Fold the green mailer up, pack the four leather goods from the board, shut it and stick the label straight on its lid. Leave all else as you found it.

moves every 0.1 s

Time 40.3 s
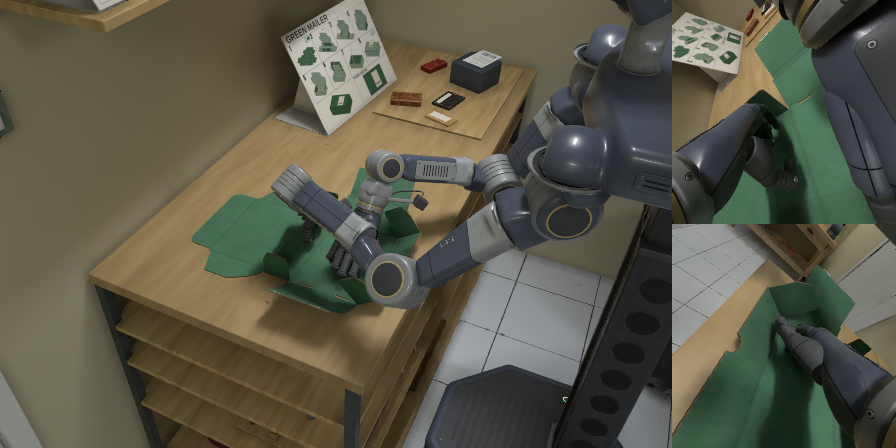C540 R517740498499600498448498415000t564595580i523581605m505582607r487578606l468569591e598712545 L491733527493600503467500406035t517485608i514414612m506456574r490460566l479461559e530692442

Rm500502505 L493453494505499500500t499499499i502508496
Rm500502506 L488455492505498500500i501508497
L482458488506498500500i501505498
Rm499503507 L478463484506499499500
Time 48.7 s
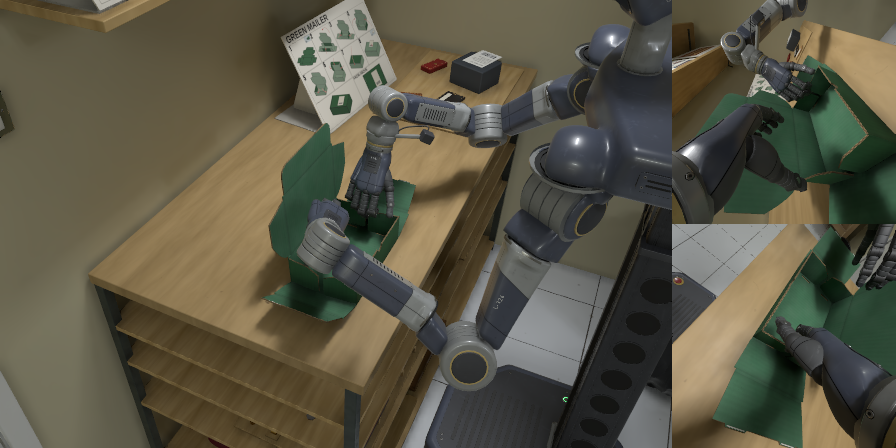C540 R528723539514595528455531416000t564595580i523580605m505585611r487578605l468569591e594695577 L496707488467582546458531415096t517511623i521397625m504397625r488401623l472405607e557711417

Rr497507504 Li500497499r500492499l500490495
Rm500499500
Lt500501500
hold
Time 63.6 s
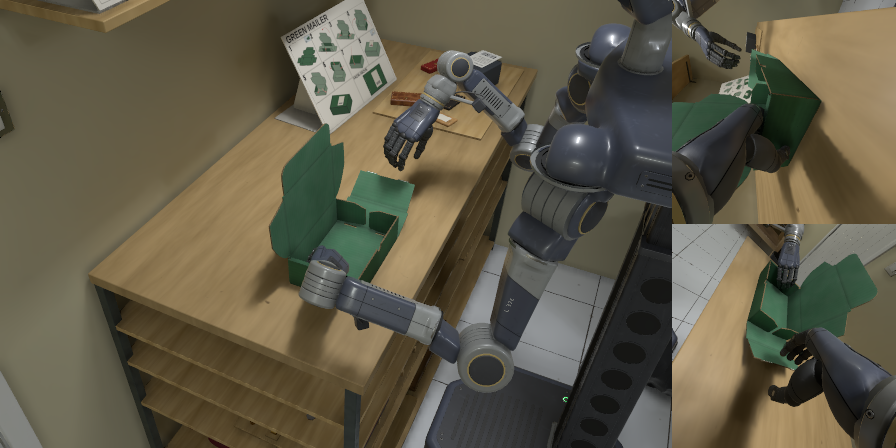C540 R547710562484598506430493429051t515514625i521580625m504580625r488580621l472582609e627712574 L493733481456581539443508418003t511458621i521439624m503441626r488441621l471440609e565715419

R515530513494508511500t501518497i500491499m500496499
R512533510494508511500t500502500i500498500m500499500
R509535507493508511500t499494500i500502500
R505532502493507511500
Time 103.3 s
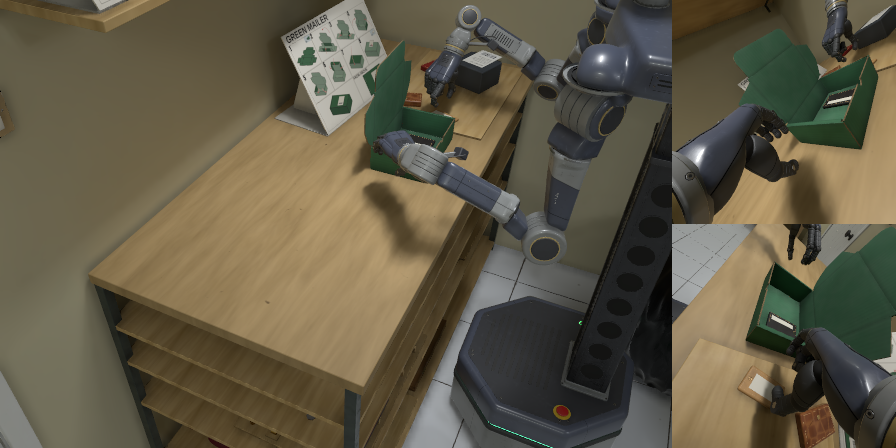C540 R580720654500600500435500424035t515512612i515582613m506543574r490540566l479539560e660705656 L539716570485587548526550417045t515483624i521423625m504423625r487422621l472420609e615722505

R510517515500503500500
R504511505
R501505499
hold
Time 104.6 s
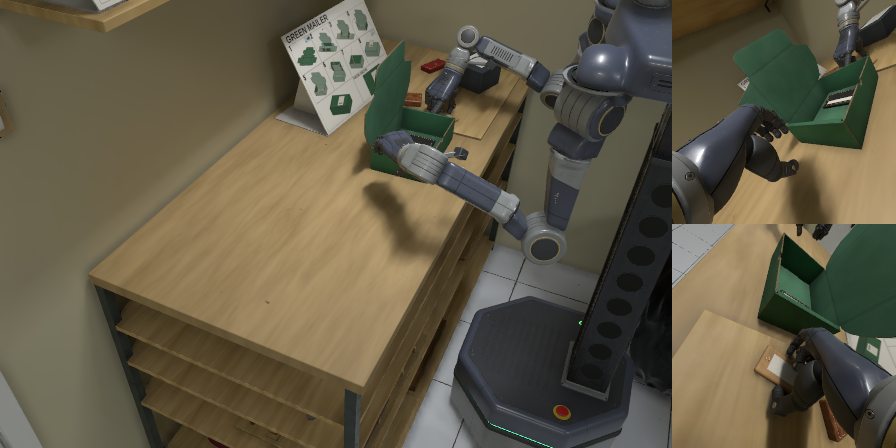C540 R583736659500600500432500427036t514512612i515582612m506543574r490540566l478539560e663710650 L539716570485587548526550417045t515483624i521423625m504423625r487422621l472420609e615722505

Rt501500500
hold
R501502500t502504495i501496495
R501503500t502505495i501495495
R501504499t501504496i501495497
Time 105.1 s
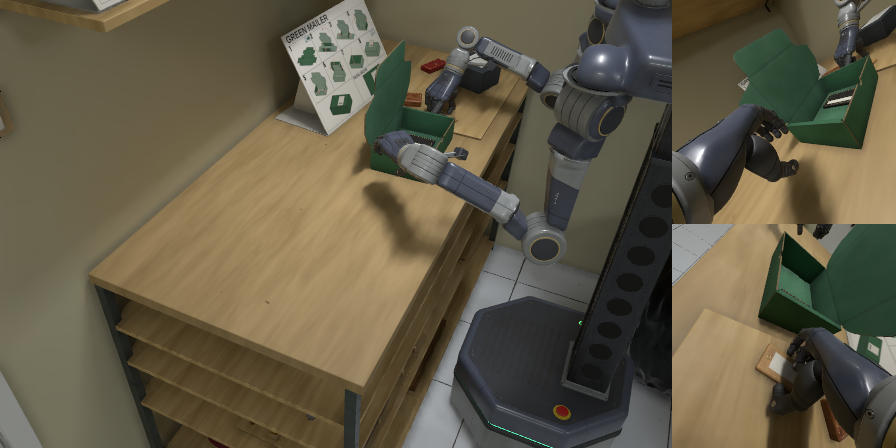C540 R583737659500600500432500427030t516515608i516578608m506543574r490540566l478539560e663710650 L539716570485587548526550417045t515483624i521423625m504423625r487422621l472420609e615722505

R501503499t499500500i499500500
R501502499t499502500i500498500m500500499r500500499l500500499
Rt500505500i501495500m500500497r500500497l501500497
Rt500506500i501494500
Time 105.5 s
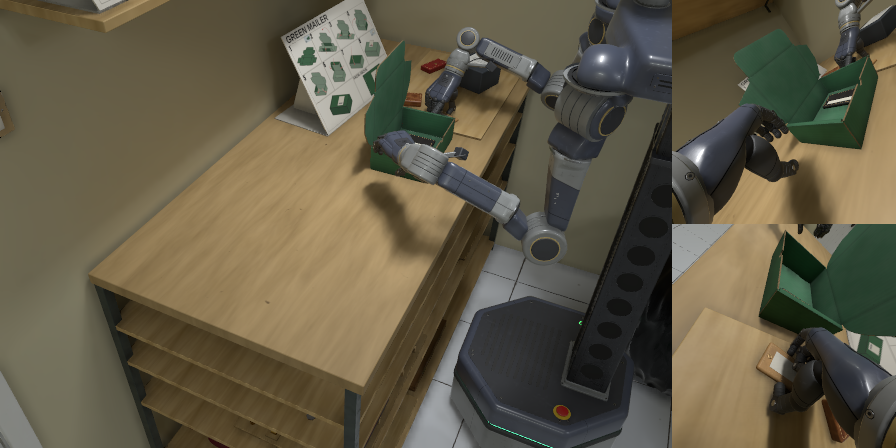C540 R583738659500600500432500427029t516516607i516578608m506543573r490540565l479539558e663710650 L539716570485587548526550417045t515483624i521423625m504423625r487422621l472420609e615722505

Rm500500497r500500497l501501497
Rt501508498i501492498m500500497r500500497
Rm500500497r500500497l500500498
Rm500500497r500500497l500500498
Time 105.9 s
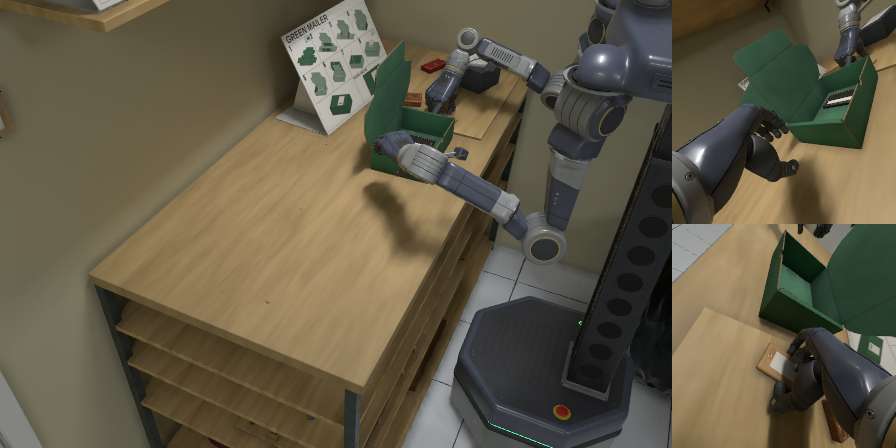C540 R583738659500600500432500427028t516517607i516577607m506543569r490540561l479540555e663710650 L539716570485587548526550417045t515483624i521423625m504423625r487422621l472420609e615722505

R501499500
R501496500m500500497r500501497l500501498
R500492500
R500488499m500500497l500501498
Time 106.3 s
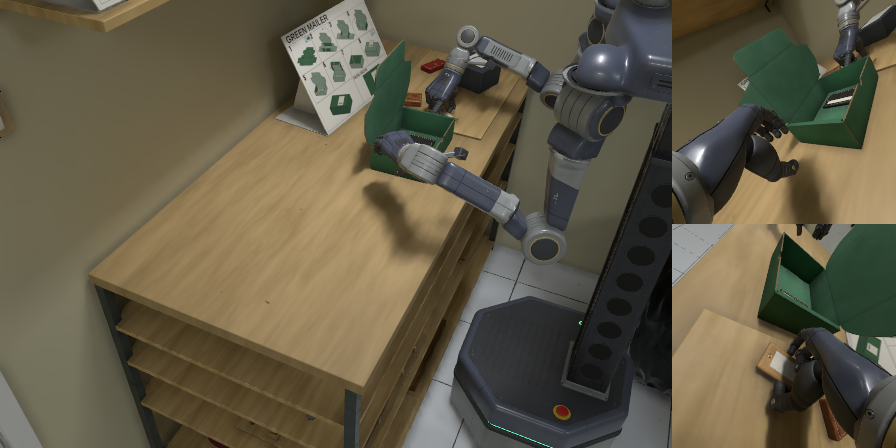C540 R583736659500600500432500427028t517518607i516577607m506543565r490541558l479541553e663710650 L539716570485587548526550417045t515483624i521423625m504423625r487422621l472420609e615722505

R501487499m500501498r499501499
R501487499e500495507
R501491499
Rm500501499r500501499l500501499
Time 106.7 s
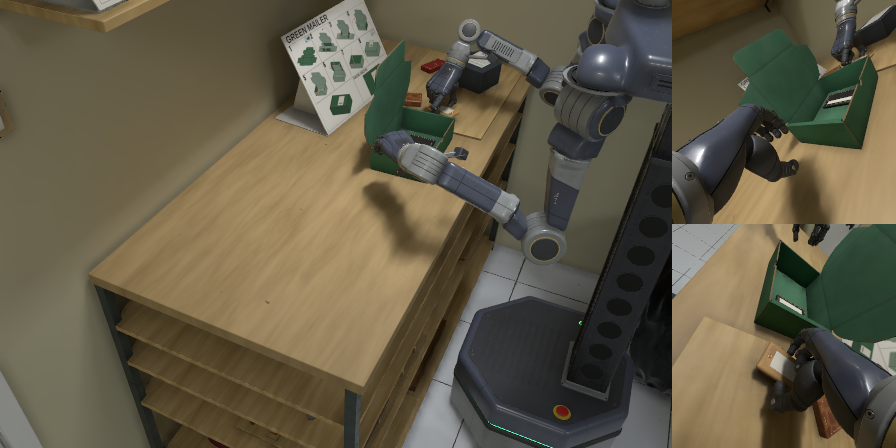C540 R583732659500600500432500427028t517518607i516577607m506544564r490542557l478541552e663708653 L539716570485587548526550417045t515483624i521423625m504423625r487422621l472420609e615722505

hold
hold
R501488501
R500476501500499500500
R496470493501497500500
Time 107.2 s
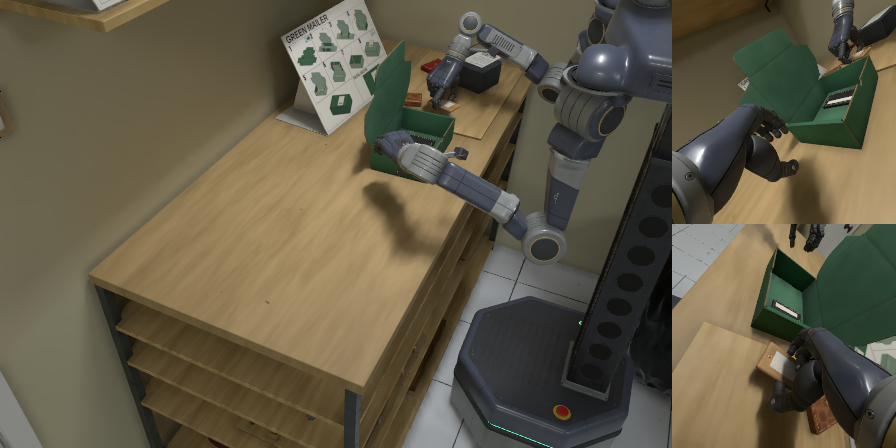C540 R583725659500600500433500426029t517518607i516577607m506545563r490542556l478542551e662706655 L539716570485587548526550417045t515483624i521423625m504423625r487422621l472420609e615722505

R489470482500494500500
R483477473500493500500
R479485467500493500500
R478491465500493500500
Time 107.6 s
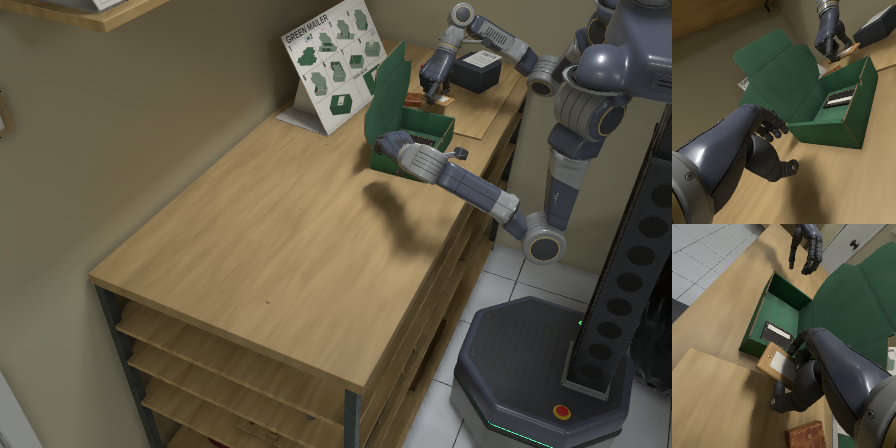C540 R574717647500600500441500419029t517518607i516577607m506545563r490542556l478542551e654702658 L539716570485587548526550417045t515483624i521423625m504423625r487422621l472420609e615722505

R478494465500493500500
R478497464500493500500e477492499
R478498464500493501500e477491498
R478498465500493501500
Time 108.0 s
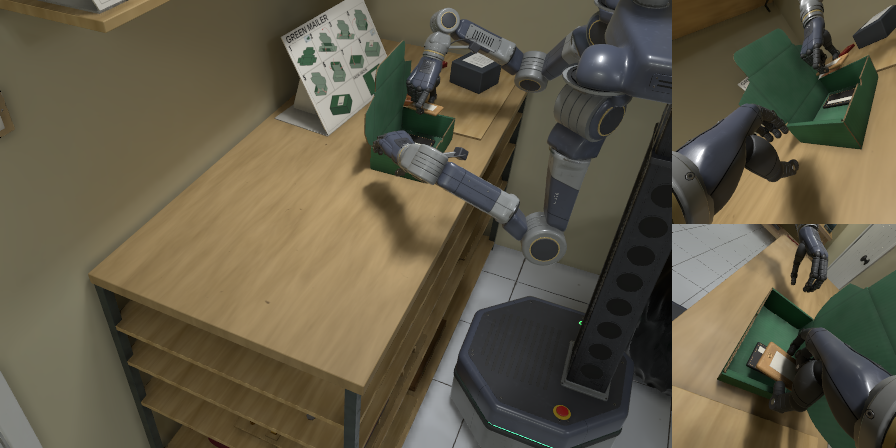C540 R564715632500600500450501413029t517518607i516577607m506545563r490542556l478542551e643699657 L539716570485587548526550417045t515483624i521423625m504423625r487422621l472420609e615722505

R479502467500493501500
R487518477
R495535490
R500542498499500500500
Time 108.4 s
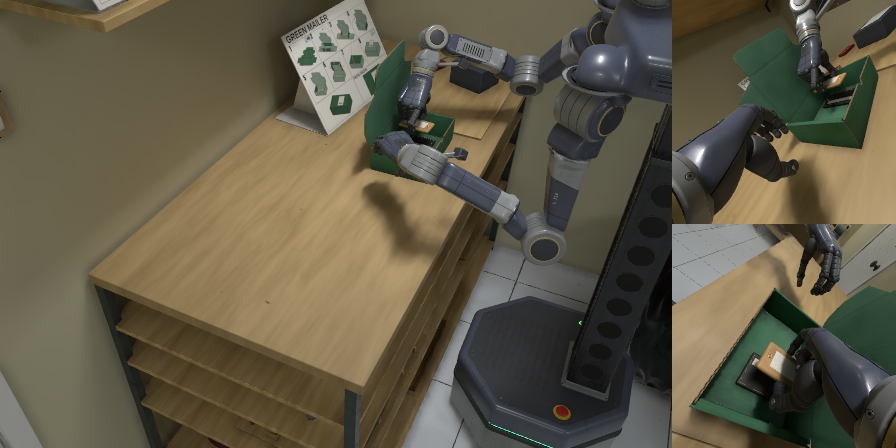C540 R559726624500600500455500411029t517518607i516577607m506545563r490542556l478542551e638700653 L539716570485587548526550417045t515483624i521423625m504423625r487422621l472420609e615722505

R502539500
R502528500
R501516500
Rt499506498r500501500
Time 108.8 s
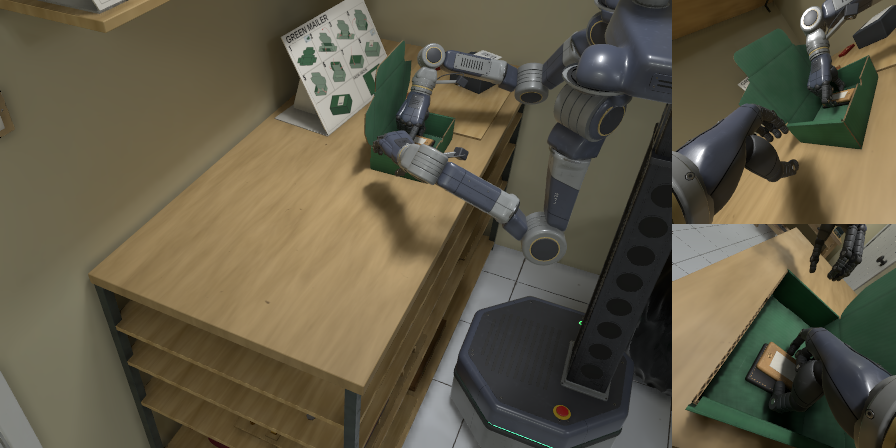C540 R559736624500600500454500411029t517518607i516577607m506545563r490542556l478542551e641704649 L539716570485587548526550417045t515483624i521423625m504423625r487422621l472420609e615722505

R501501499
hold
R501499500
Rt500505499i501494499
Rt500502500i500498500
Rt500499500i500501500
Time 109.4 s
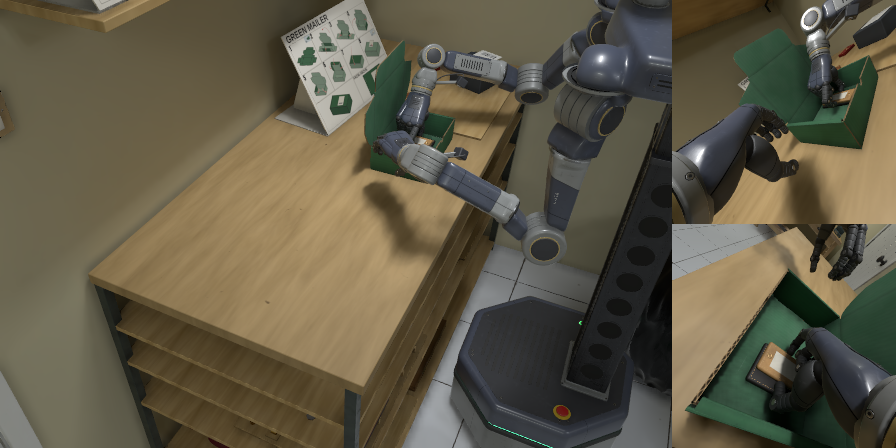C540 R559736624500600500454500411030t516517607i516579608m506545563r490543556l478542551e641704649 L539716570485587548526550417045t515483624i521423625m504423625r487422621l472420609e615722505

Rt500498501i500502502
Rt499497502i499503504
Rt499496504i499502505
Rt498491511i499503508m500499505r500498503l500498503
Rt498490510i500504506m500498507r500497504l500499503
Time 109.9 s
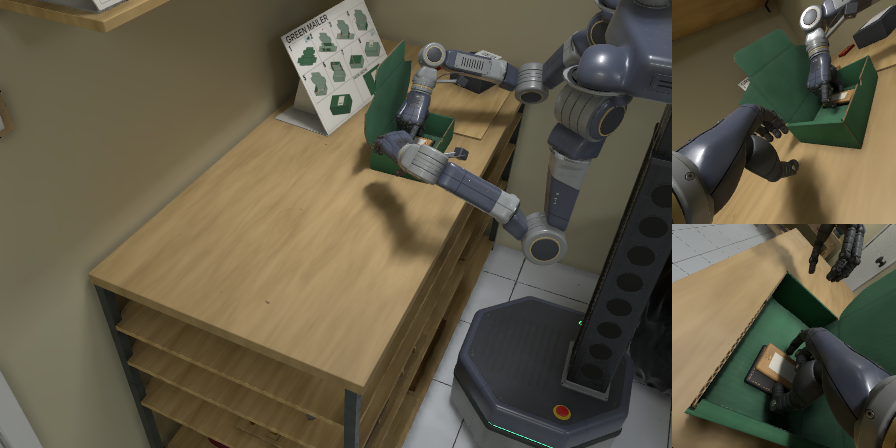C540 R559735623500600500455500411034t515515614i515584616m506544566r490542558l478541552e641704649 L539716570485587548526550417045t515483624i521423625m504423625r487422621l472420609e615722505

Rt498489508m500498508r500498506l501498505
Rt497491503m500500506l501499503
Rt497490501
R502508503t497489501m500500502r500500502l500500502
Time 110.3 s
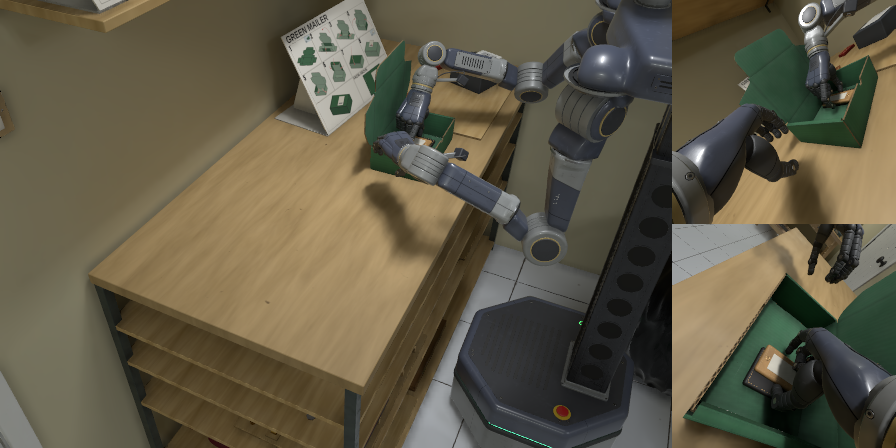C540 R559734623500600501454501411035t515515616i515586618m506544573r490540563l478540556e641703650 L539716570485587548526550417045t515483624i521423625m504423625r487422621l472420609e615722505

R502505503t498488501m500500501r500500502
R502503503t498487501m500500501r500500502l500500502
R501498502t499488500r500500502
R501481500t500492500l501500501e496493507
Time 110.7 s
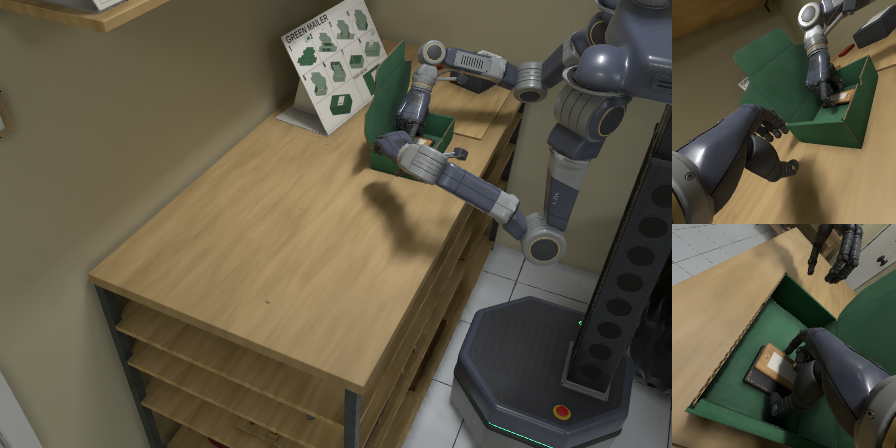C540 R559733624501600500454501411047t513502617i515586618m506544574r490540565l478540558e641703650 L539716570485587548526550417045t515483624i521423625m504423625r487422621l472420609e615722505

R500461497499499501500t502500500l501500501e491486510
R502447498500498503500t502505500e488482512
R504440500501496504500t502506500
R507437505501495504500
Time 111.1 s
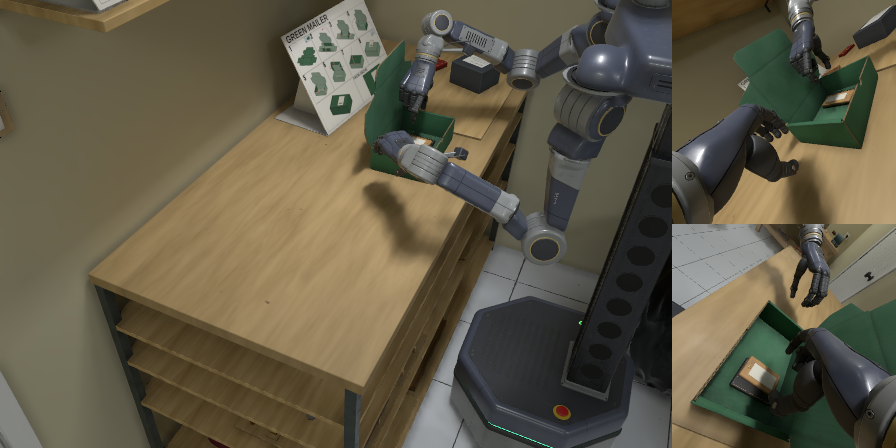C540 R560709624496600501458499409042t515507617i515586618m506544574r490540566l479540559e636696655 L539716570485587548526550417045t515483624i521423625m504423625r487422621l472420609e615722505

R511438510501495504500
R515442517501495505500e495474518
R519447524501494505500e506467528
R521459536501494504500e520461536
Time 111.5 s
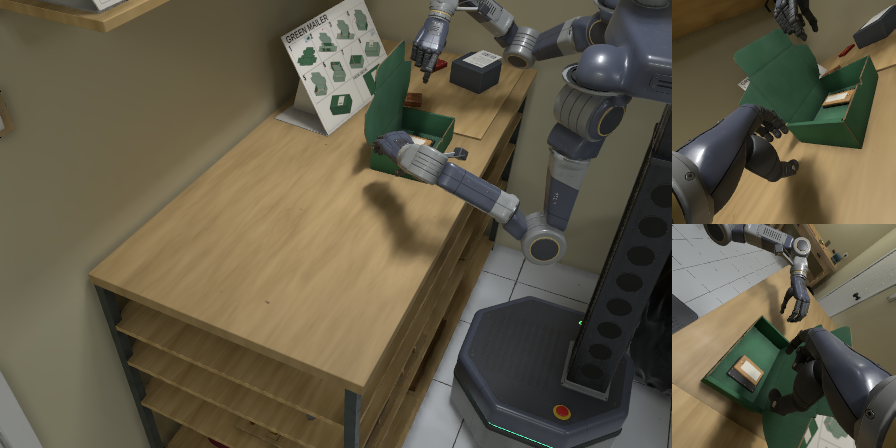C540 R566685632488599503467498406041t515508617i515586618m506544574r490540566l479540559e635684664 L539716570485587548526550417045t515483624i521423625m504423625r487422621l472420609e615722505

R521475548501495504500e530467533
R515495556500495504500e531480523
R508512558500494504500e524489514
R499525555501495504500e514495507
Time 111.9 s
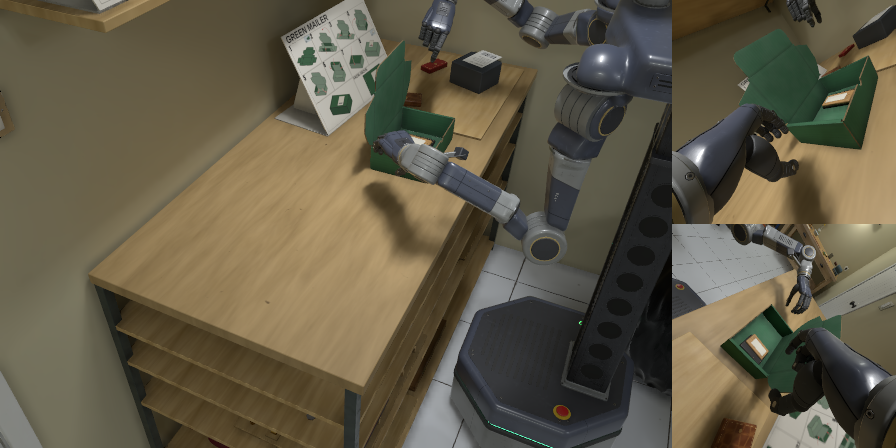C540 R571685657481598502474497403041t515508617i515586618m506544574r490540566l479540559e647674675 L539716570485587548526550417045t515483624i521423625m504423625r487422621l472420609e615722505

R492533551502495504500
R488538547502495505500
R485541543502494505500
R483545538502494505500
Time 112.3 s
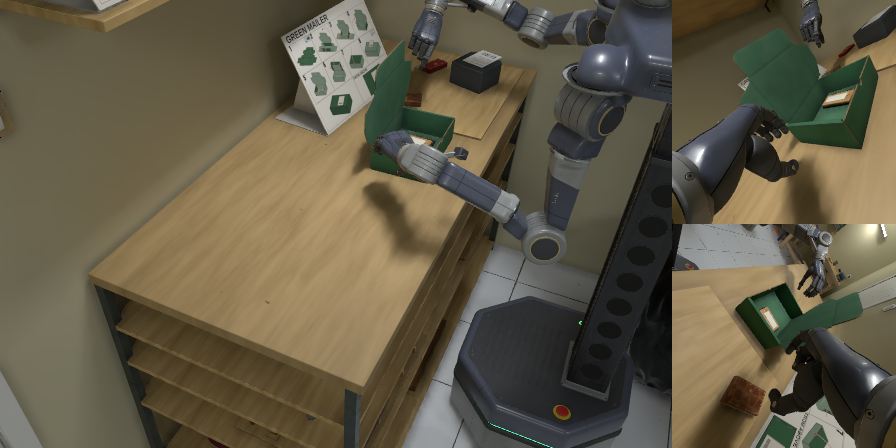C540 R565702677474597502482497402041t515508617i515586618m506544574r490540566l479540559e646674674 L539716570485587548526550417045t515483624i521423625m504423625r487422621l472420609e615722505

R483544533502495505500
R490531519
R496516505
R500506499
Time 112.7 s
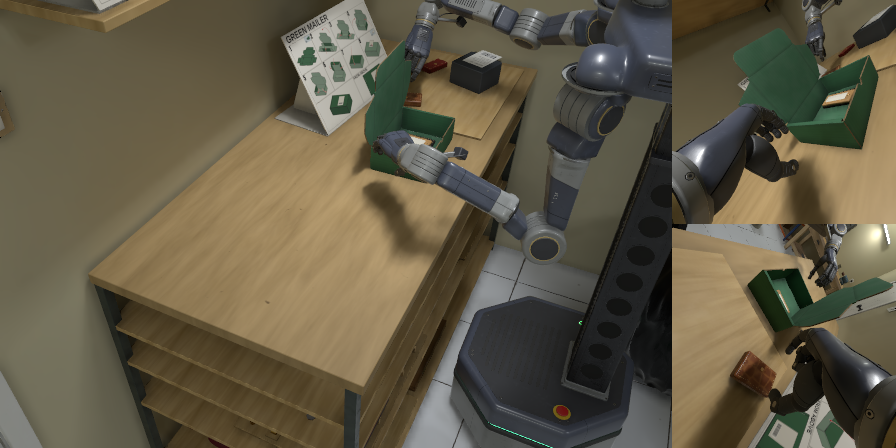C540 R561714685471596502485497401041t515508617i515586618m506544574r490540566l479540559e640674672 L539716570485587548526550417045t515483624i521423625m504423625r487422621l472420609e615722505

hold
hold
hold
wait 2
R500499498
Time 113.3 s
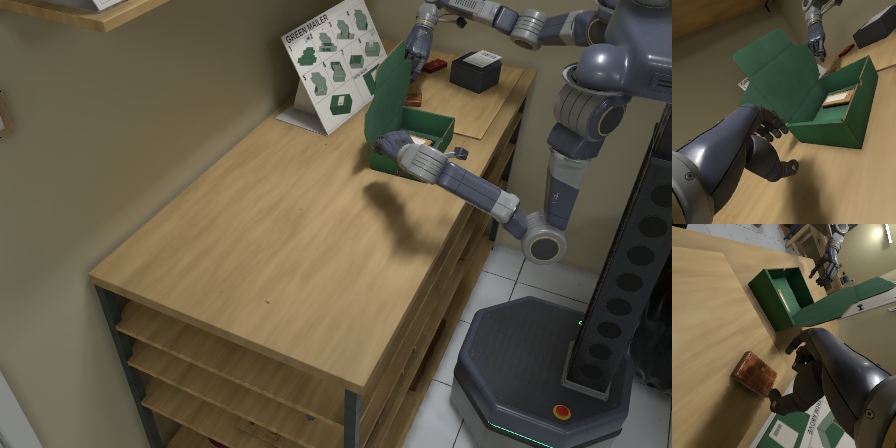C540 R561714685471596502485498401041t515508617i515586618m506544574r490540566l479540559e640674672 L539716570485587548526550417045t515483624i521423625m504423625r487422621l472420609e615722505

R500498497
hold
R501499499
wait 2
Rt500499501i500501501m500500501
Rt500496504i501506505m500501512r500500503l500499501
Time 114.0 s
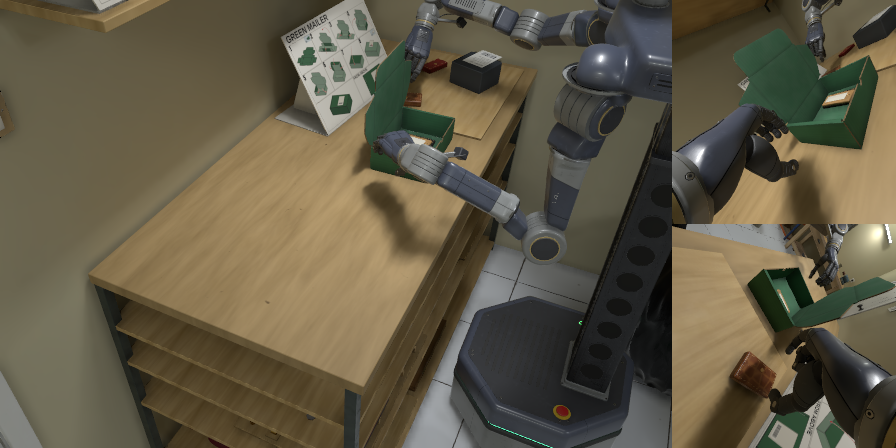C540 R561714684471596502485498401041t515508617i515586618m506544574r490540566l479540559e640674672 L539716570485587548526550417045t515483624i521423625m504423625r487422621l472420609e615722505

Rt501489506i503513507m499510532r499501525l501497515
Rt498485505i505513505m498539546r497526550l499509538
Rt497486502i505509502m498559535r495553550l493541546
Rt501493500i503504500m499549515r498562526l491562526
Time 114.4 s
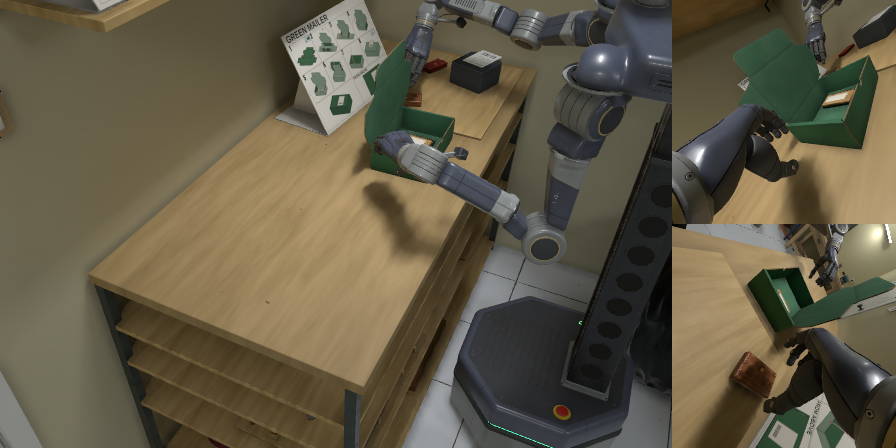C540 R561714684471596502485498401084t514492624i520602625m504580624r487565618l477551601e640674672 L539716570485587548526550417045t515483624i521423625m504423625r487422621l472420609e615722505

Rt501496499i501504499l495549504
Rm500508499r502518497l499526493
Rt500498500l501510495
Rl500505497
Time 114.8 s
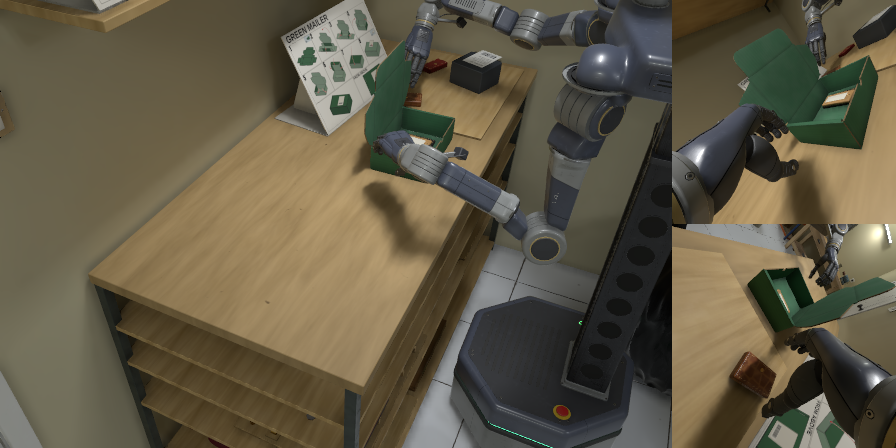C540 R561714684471596502485498401096t515488623i521606624m504606625r488606622l472602603e640674672 L539716570485587548526550417045t515483624i521423625m504423625r487422621l472420609e615722505

hold
hold
R501513499t500507501i500492501m500494500r500494500l500495503
R502526499e500506498
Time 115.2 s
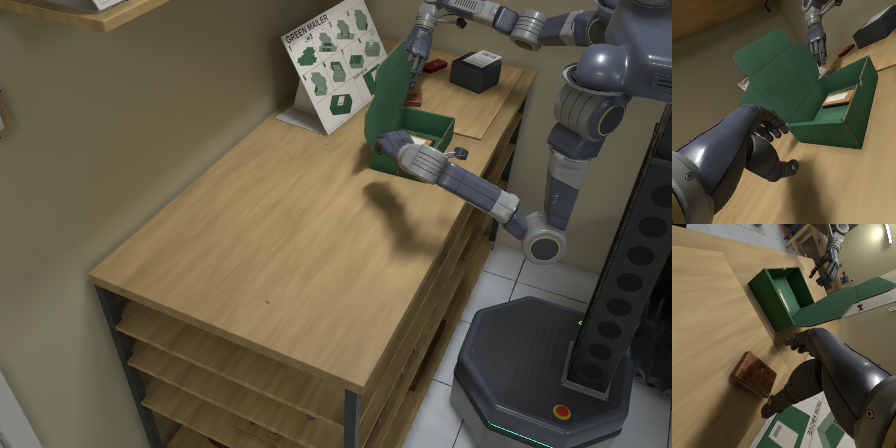C540 R561716684471596502485498401096t515489623i521603625m504604625r488605621l472601604e640675672 L539716570485587548526550417045t515483624i521423625m504423625r487422621l472420609e615722505

R502529499t500508501i500493500m500494500r500494500l500495502
R502526499i500495500m500494500r500494500l500496502
R502523498i500494500m500494500r500494500l500495502
R501519499t500500499i500494500m500494500r500494500l500495502
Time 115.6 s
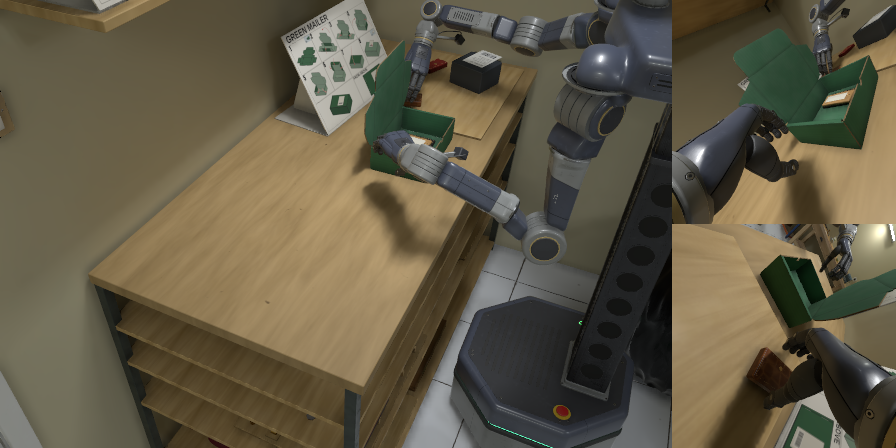C540 R561728684471596502485498401082t515498625i521593625m504596625r488596621l473593608e640679670 L539716570485587548526550417045t515483624i521423625m504423625r487422621l472420609e615722505

R501513499500499500500t500501499i500494500m500495500r500494500
R501509499t500504500i500494500m500495500r500494500l500494501
R501504499t500505500i500494500m500495500r500494500l500496500
R501501499t500505500i500494500m500495500r499494500l500497500
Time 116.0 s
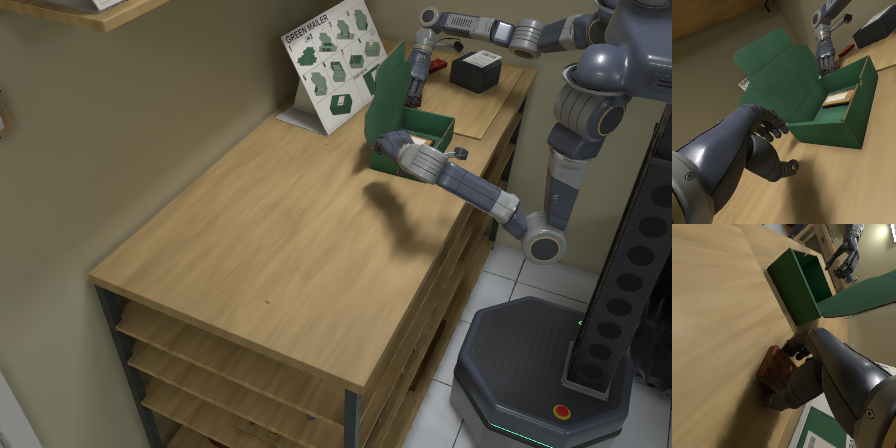C540 R561733684471596502486498401073t515500624i521586625m504590625r488589621l473586610e639680669 L539716570485587548526550417045t515483624i521423625m504423625r487422621l472420609e615722505

Rt500505500i500494500m500495500r499495500l500497500
Rt500505500i500495500m500495500r500495500l500496500
Rt500505500i500495500m500495500r500495500l500496500
Rt500505500i500495500m500495500r500495500l500497500
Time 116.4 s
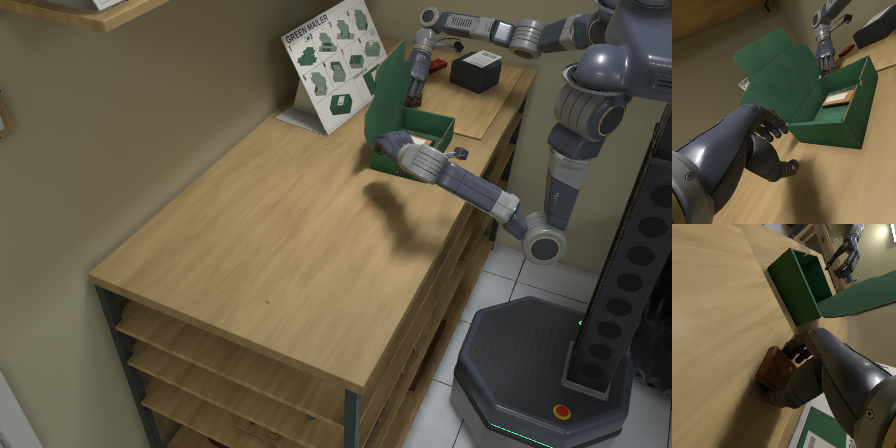C540 R561733684471596502486498401059t515507624i521580625m504583625r487582621l473581609e639680669 L539716570485587548526550417045t515483624i521423625m504423625r487422621l472420609e615722505

Rt500505500i500495500m500495500r500495500l500496500
Rt499500500i501500500m500495500r500495500
Rt500499500m500495500r500495500l500496500
Rt500504500i500499500m500501500r500500501
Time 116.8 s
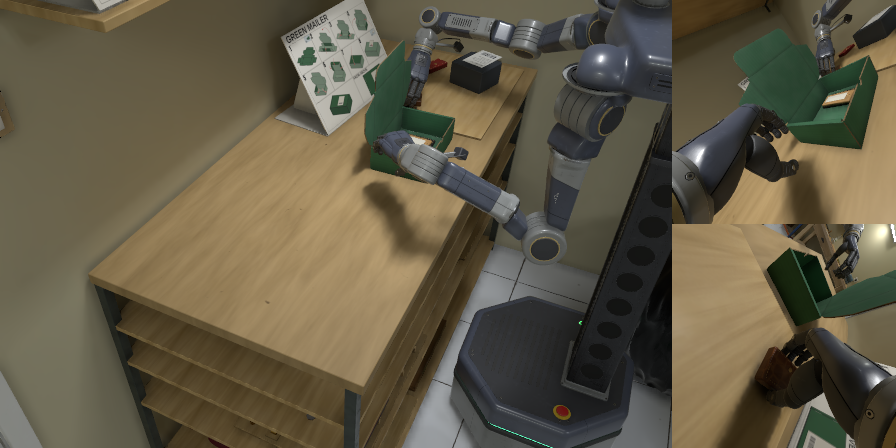C540 R561733684471596502486498401056t515506624i521579625m504577625r487576621l473577609e639680669 L539716570485587548526550417045t515483624i521423625m504423625r487422621l472420609e615722505

Rt500512500i500495500m500501500r501500500
Rt501519498i500492499m500499499r500499500
Rt500519498i500490499m500495499r500497499
Rt500518498i500488498m500493499l500499500
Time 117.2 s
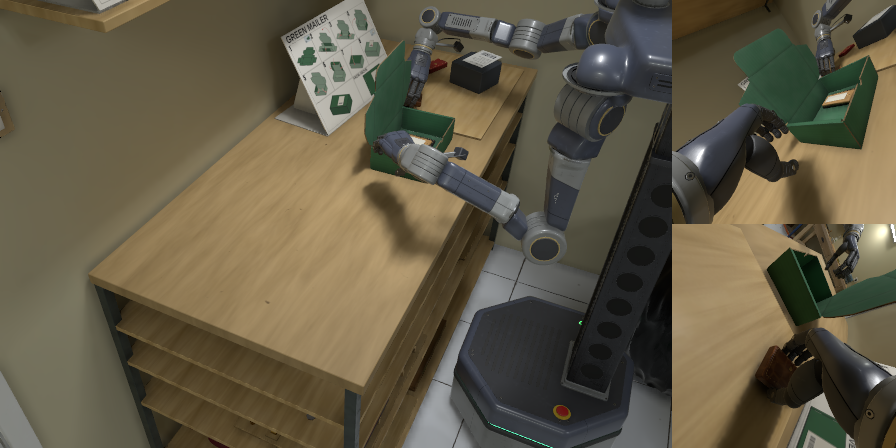C540 R561733684471596502486498401053t516511624i521579625m504579625r487578622l473575609e639680669 L539716570485587548526550417045t515483624i521423625m504423625r487422621l472420609e615722505

R501498499
R504488498t500518498
R509477496
R521475490500503500500
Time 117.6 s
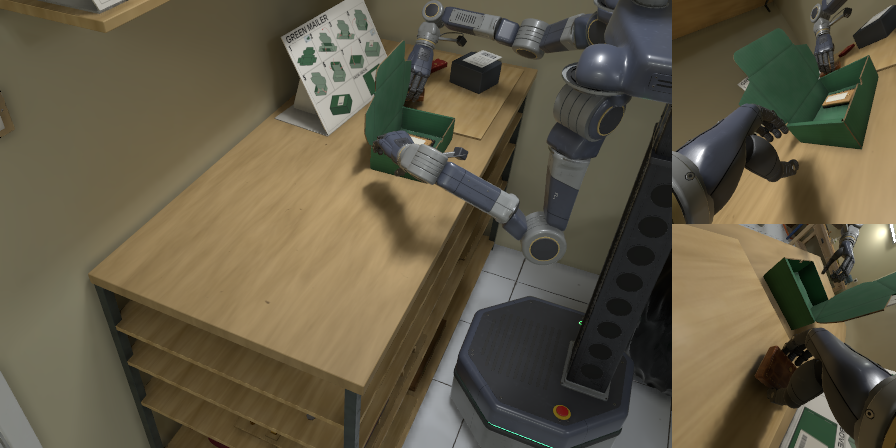C540 R564727683471596502485498401053t516510624i521578625m504578625r487577621l473574609e642680670 L539716570485587548526550417045t515483624i521423625m504423625r487422621l472420609e615722505

R532479483500506500500e544519504
R535479475500507501500
R533476466500507501500
R523477458500508500500
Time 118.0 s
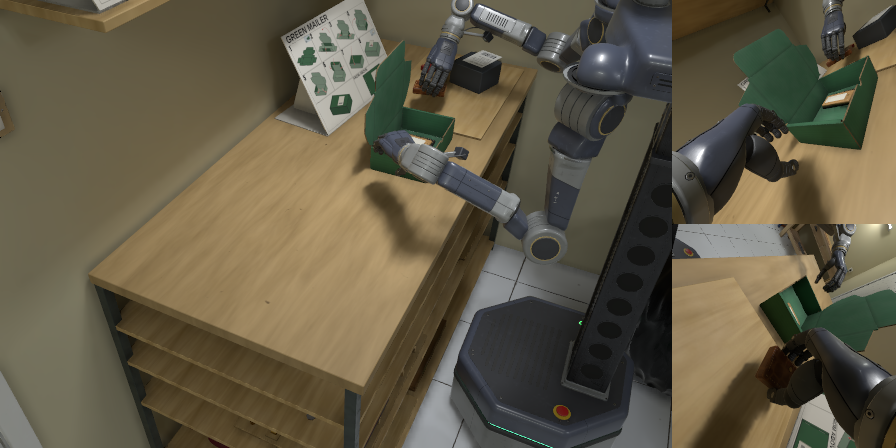C540 R577719673470595506476498403053t516510624i521578625m504578625r487577621l473574609e662690670 L540716570485587548526550417045t515483624i521423625m504423625r487422621l472420609e615722505

R510481451499508499500
R498485446499508499500e504512491
R489489445499508500500e495509493
R483493446500507500500e487507493
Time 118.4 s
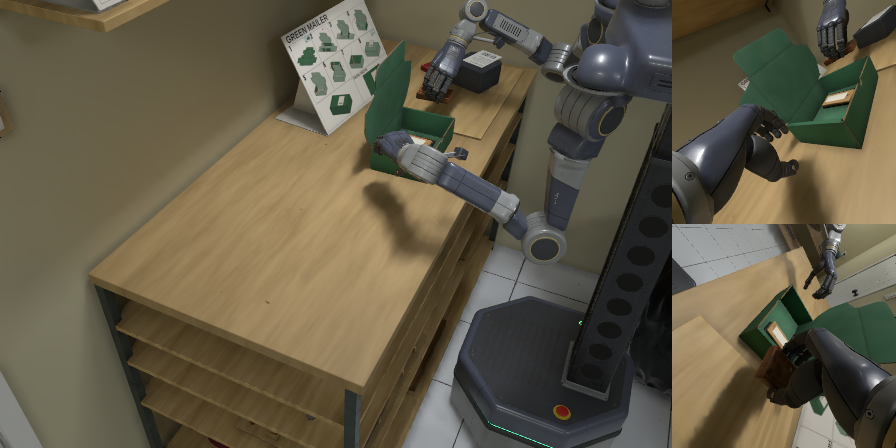C540 R576712649472596509463498407053t516510624i521578625m504578625r487577621l473574609e665696665 L539716570485587548526550417045t515483624i521423625m504423625r487422621l472420609e615722505

R479496447500506500500e481505493
R477497449500505501500e476502494
R476499449e473500494
R476501450e469498493
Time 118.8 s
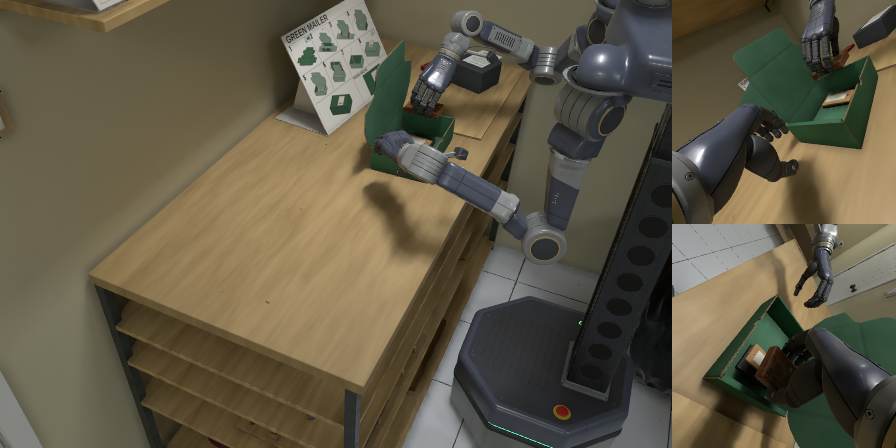C540 R567711629473596511458499409053t516510624i521578625m504578625r487577621l473574609e654697663 L539716570485587548526550417045t515483624i521423625m504423625r487422621l472420609e615722505

R475502451t499519498i499489499m501494499e467497491
R475503451e466496489
R475505451e466495487
R481505462
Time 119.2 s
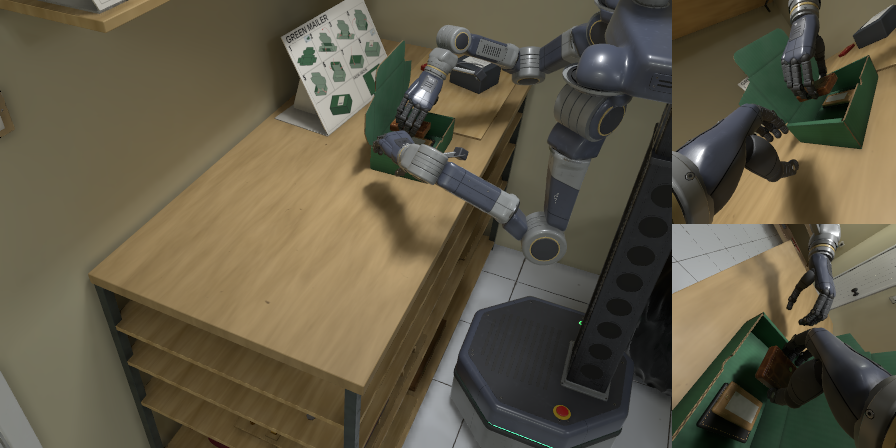C540 R554713605473596511458499409053t515510624i521578626m504578625r487577621l473574609e639695658 L539716570485587548526550417045t515483624i521423625m504423625r487422621l472420609e615722505

R491502482
hold
hold
hold
